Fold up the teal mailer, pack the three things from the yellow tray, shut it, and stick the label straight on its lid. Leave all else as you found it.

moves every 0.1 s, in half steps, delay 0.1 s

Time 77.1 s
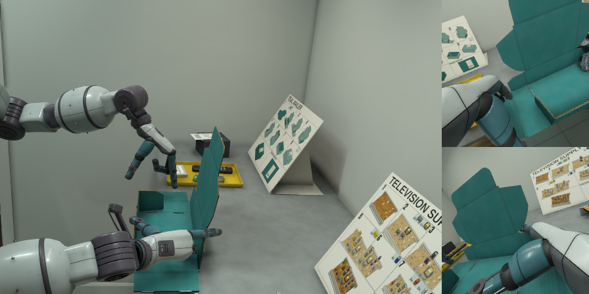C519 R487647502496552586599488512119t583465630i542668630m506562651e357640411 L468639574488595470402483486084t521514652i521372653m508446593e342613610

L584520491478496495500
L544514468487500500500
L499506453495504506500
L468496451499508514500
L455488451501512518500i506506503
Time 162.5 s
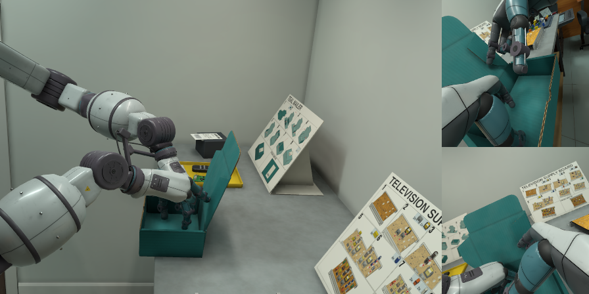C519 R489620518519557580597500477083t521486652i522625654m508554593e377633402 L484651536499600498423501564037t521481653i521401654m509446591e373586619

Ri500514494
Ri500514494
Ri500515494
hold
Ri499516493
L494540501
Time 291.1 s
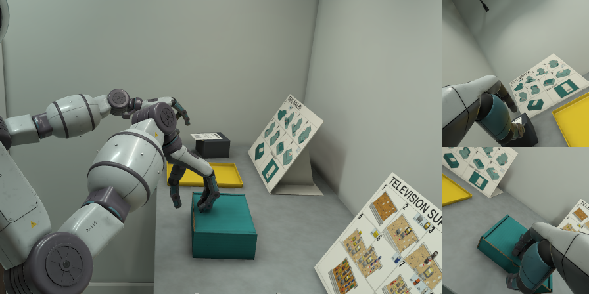C519 R494631528496600500598504521042t521527653i530589655m506589655e440620419 L473623677567572519431569479016t522467653i523417655m508446593e326624603

L490500564
L495500525503494500500
hold
Ri500501500
hold
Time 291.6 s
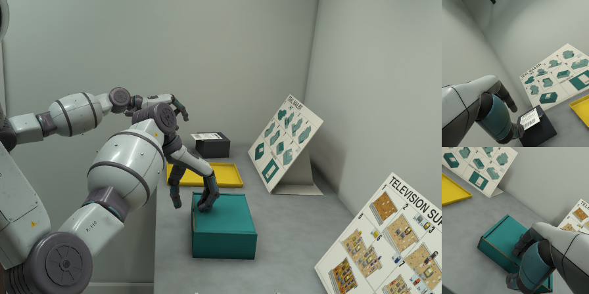C519 R494632528496600500598504521042t521527653i530589655m506589655e440620419 L471623686566572523433570476016t522467653i523417655m508446593e328623603

hold
R500502500
R500506500
R500508500
R500510500
hold
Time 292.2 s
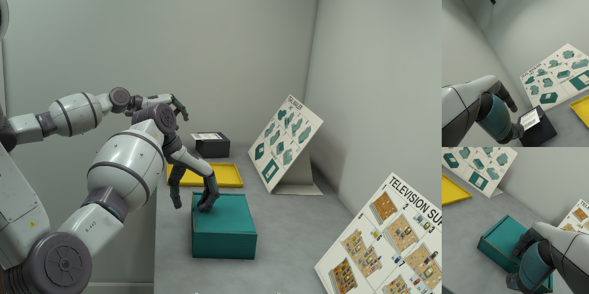C519 R494632529497600500598503521042t521527653i530589654m506589654e440620418 L471622686566572524433570476016t522467653i523417655m508446593e328623603

Rm499500500
hold
Ri500502501
Rm500501500
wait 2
R500490500t500496500i500507500m500504500 L510522503502500491500e503506493
R500468500t500495500i500510500m500505500 L516546505507500482500e519520474
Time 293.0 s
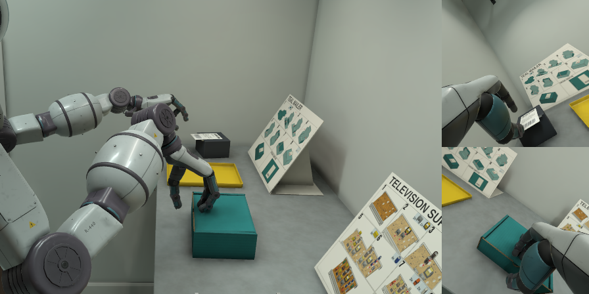C519 R494631528497600500598503521044t521526653i530590655m506590654e440620418 L472624686567570524434571476016t522467653i523417655m508446593e328624603

R506456499499496502500i500507500 L522562508508500478500e546536447
R515462491499484502500i500501500 L524556512509498476500e576544428
R522478482500470503500i500498500 L528548510508498478500e594540429
R525488476501464506500i500497500 L531534507
R526488477501462506500 L532512508
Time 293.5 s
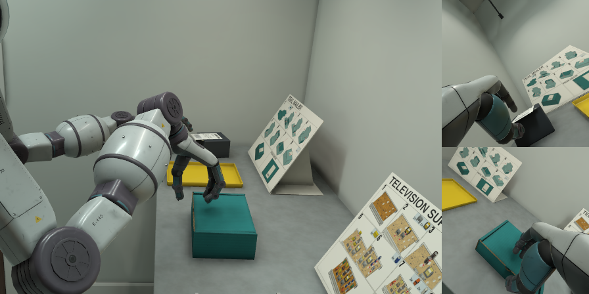C519 R497624526495600498593505537053t521522653i530595655m506595654e445615414 L479636688578556528447583480016t522468653i523417655m508446593e345632589

R525486479502462504500i500499500 L530502514
R525488479500462503500 L528504513500500500500
R526488477502464504500 L530506511
R528488479502464504500 L526502509
R526490477502462504500 L516502505
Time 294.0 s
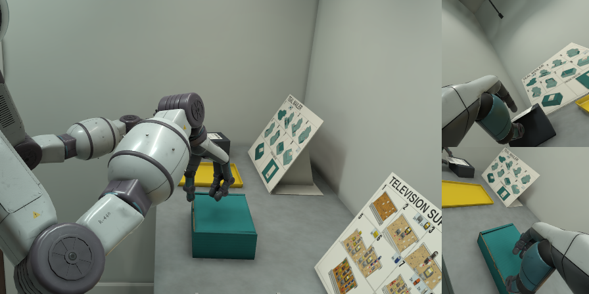C519 R504620520493600495575508565052t521522653i530594655m506595654e450607404 L486637691578556528448583481016t522468653i523417655m508446593e354631591

R525488479502462504500
R526486477502464504500
R525486479502464504500
R528488479500462503500
R526490480499462504500
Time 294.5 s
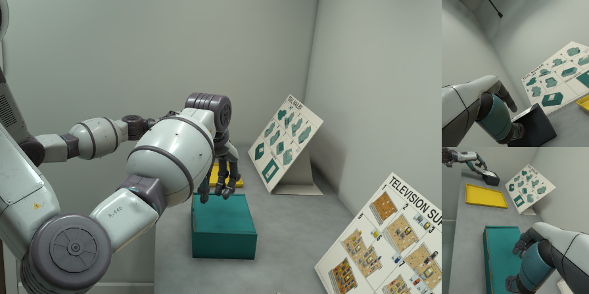C519 R510617515493599493549510587052t521522653i530594655m506595654e455600398 L487637691578556528448583481016t522468653i523417655m508446593e354631591

R526488480499464504500
R522488482502468504500
R513492487500482503500
hold
R500500500500500500500 L500500500
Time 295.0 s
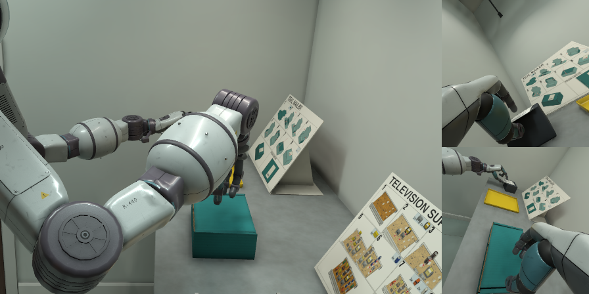C519 R514615511492599490529512595052t521522653i530594655m506595654e459595398 L487637691578556528448583481016t522468653i523417655m508446593e354631591

hold
hold
R500502500 Lt500496500i500503500
Lt500493500i501506500
hold
Lt500494500i501506500m500499500
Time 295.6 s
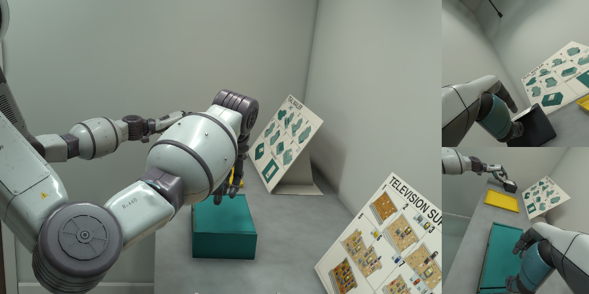C519 R514615511492599491529511595052t521522653i530594655m506595654e459595398 L487637691578556528448583481008t522462654i524421655m508446593e354631591

Lt500495500i501505500
Lt499495500i500505500
Lt499495500i500505500
Lt500495500i500505500
Lt500495500i500506500
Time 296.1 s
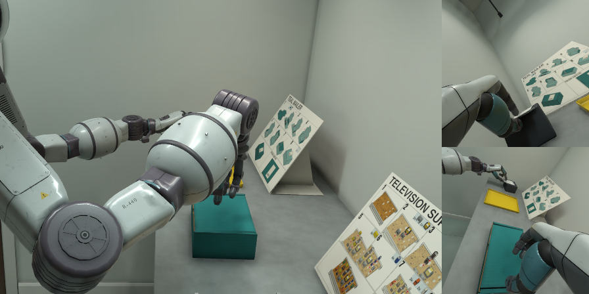C519 R514615511492599491529511595052t521522653i530594655m506595654e459595398 L487637691578556528448583481000t521455654i524429655m508445593e354631591

Lt500494500i501506500
Lt500497499i500503499
Lt502486495i503515494m500500498
Lt503475489i505526488m500501496
Lt504471486i507532483
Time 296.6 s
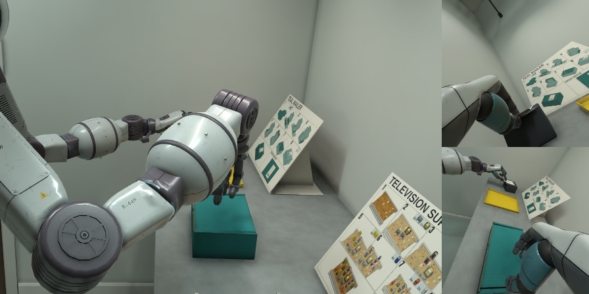C519 R514615511492599491529511595052t521522653i530594655m506595654e459595398 L487637692578556528448583481000t522448652i525432655m508445591e355631591

Lt503473487i506532484m500500496
Li506533484m500500496
Li506532485m500500496
Lt503475489m500500496e491500505
Lm500500496e479496516
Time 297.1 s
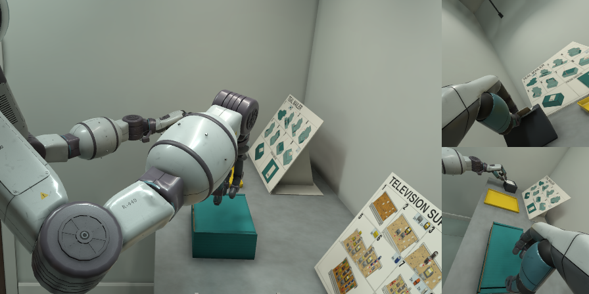C519 R514615511492599491529511595052t521522653i530594655m506595654e459595398 L487636692578555528448583480000t522447652i525432655m509446585e355631592

Le470490524
R501496498 Lm500500496e469488526
R513494477 L497496497
R530490447 L494486495i506533483m500499497
R542484426 L485456493
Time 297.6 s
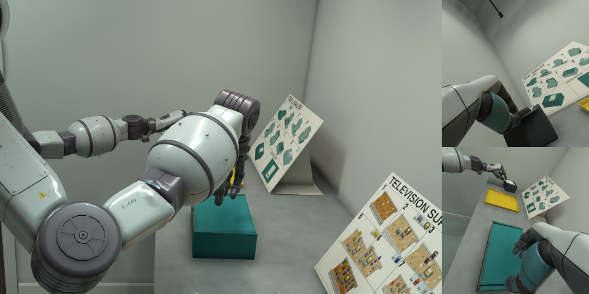C519 R517615506492599491529511595052t521522653i530594655m506595654e459594395 L487636692578556528448583480000t522447652i525433655m509445579e349629596

R543482422 L476426488
R527488447 L466408485501500498500
R510494478 L459406484502500494500
L455418476504502488500
L456434462504502483500
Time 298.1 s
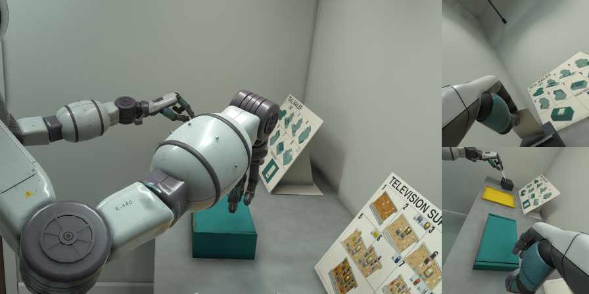C519 R523612495492599491529511595052t521522653i530594655m506595654e458591388 L478614688580552529451585482000t521446652i525433655m509445579e331623604

L477462433503502484500
L505484409499504489500
L526500395496504492500e484520459
L530504393495504493500e480512471
L529506392495504493500e472502487
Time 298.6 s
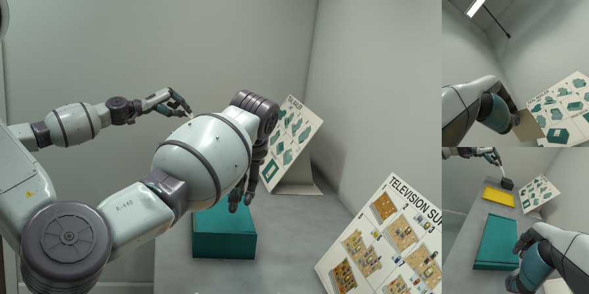C519 R523612495492599491529511595052t521522653i530594655m506595654e458591388 L479609665585545527458589482000t521446652i525433655m509445579e325629594

L529502392495504493500e466488511
L529504392495506496500e460468543
L529502392495506496500t505475489m500499500e473468543
L529504392494504495500e491484521
L530504390495504493500
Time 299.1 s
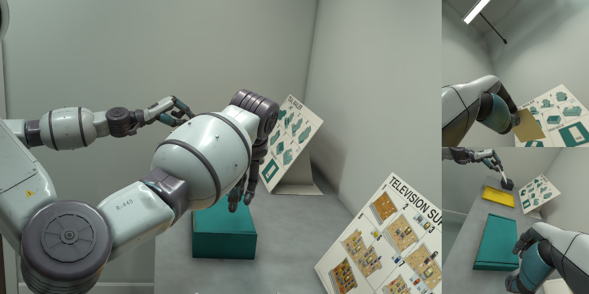C519 R523612495492599491529511595052t521522653i530594655m506595654e458591388 L486610638588542522462590479000t521446652i525433655m509444579e317622601

L530502390495506493500
L530500390495506493500
L529502392494506495500e524524468
L527504393495506496500e524526460
L527504393495504496500e528530450
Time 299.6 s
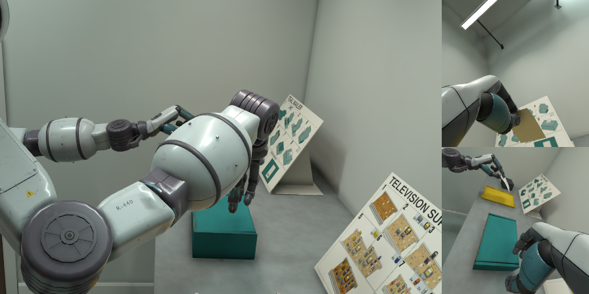C519 R523612495492599491529511595052t521522653i530594655m506595654e458591388 L494611609591539517465591476000t521446652i525433655m509444579e322628594

L529502392497504495500e531532443
L530502390495506493500e531532440
L529504392494506495500e532530436
L529504392494504495500e533528434
L529504392497504495500e534526432
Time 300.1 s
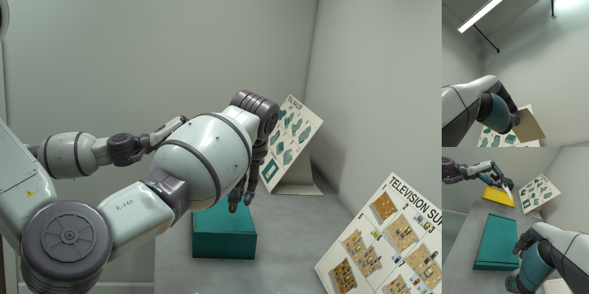C519 R523612495492599491529511595052t521522653i530594655m506595654e458591389 L501611581593535512469591473000t521446652i525433655m509444579e330636577

L527504393495504496500
L527502393494504495500
L529502392494506495500
L529504392497506495500e537510461
L524510394498504496500e539504487
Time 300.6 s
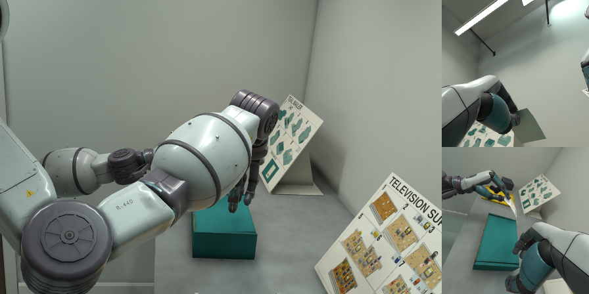C519 R523612495492599491529511595052t521522653i530594655m506595654e458591389 L509611553595531508472591471000t521446652i525433655m509444579e339641562

R502500501 L517518393t506476489e537502496
L513524392e537500499
L512524394e543498507
L508516427e537496512
L504510467e518498509
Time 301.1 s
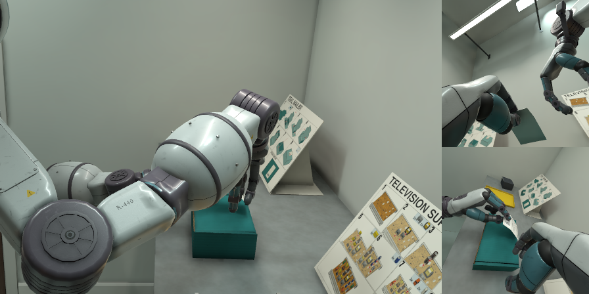C519 R523612495492599491529511595052t521522653i530594655m506595654e458591389 L512616527595530507473592471000t522446652i525433655m509444579e349641562

Le503498505
hold
L499498502499500502500
L499500502
R501506514 L497506500500498500500
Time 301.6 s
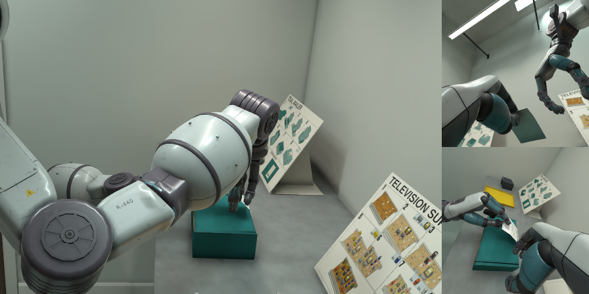C519 R523612495492599491529511595052t521522653i530594655m506595654e458591389 L512616527595531507472591470000t522446652i525433655m509444579e349641562

R502520551500498500500 L492522504503496500500
R503532582 L486536504503492500500
R502536587 L485538506
R499528574 L487532503500496500500e492500507
R493526556 L490530502
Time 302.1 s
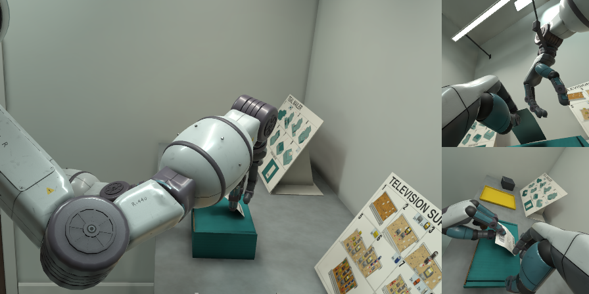C519 R524619512492599490528512595052t521522653i530594655m506595654e462594402 L509624528595531511474592470000t522446652i525433655m509444579e346641562

R489522545 L494528498
R490522541 L497526497
R491518536 L500524500
R495512522
hold
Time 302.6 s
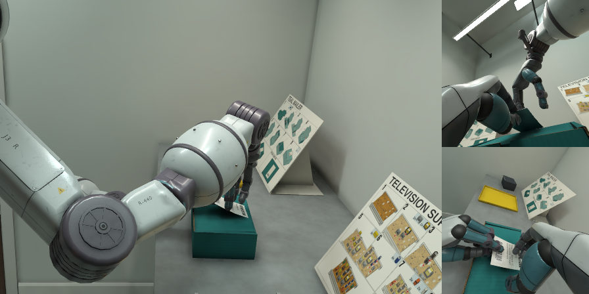C519 R522623522492599490528511595052t521522653i530594655m506595654e462597409 L508630528594531512474592470000t522446652i525433655m509444579e346641563

hold
hold
hold
hold
R500498500
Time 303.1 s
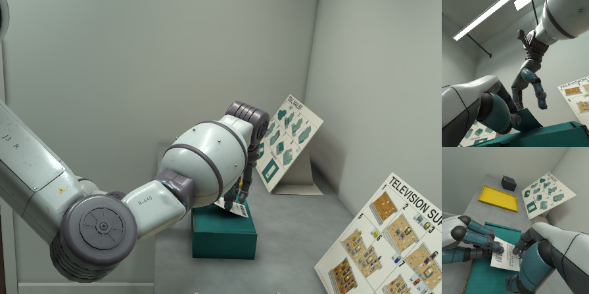C519 R522623522492599491528511595052t521522653i530594655m506595654e462597409 L508630528594531512474592470000t522446652i525433655m509444579e346641563

hold
hold
Lt507477489i506532483
hold
hold
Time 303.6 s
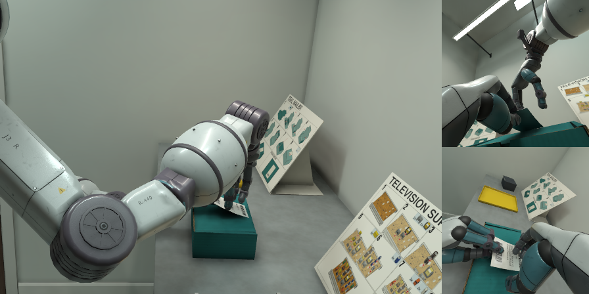C519 R522623522492599491528511595052t521522653i530594655m506595654e462597409 L508630528594531512474592470000t522447651i525434654m509444579e346641563

R497510500
R494522498
R493528497
R494524498
R497520500
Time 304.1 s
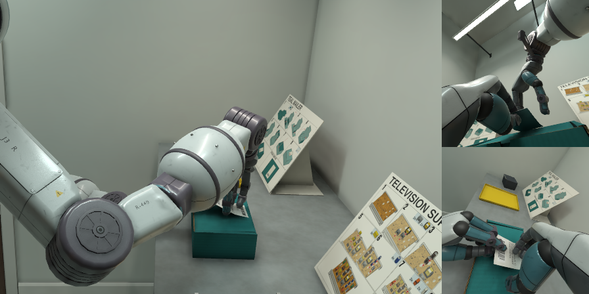C519 R521628521492599491528511595052t521522653i530594655m506595654e460599408 L508630528594531512474592470000t522447651i525434654m509444579e346641563

R500520500
R500512500
hold
hold
hold
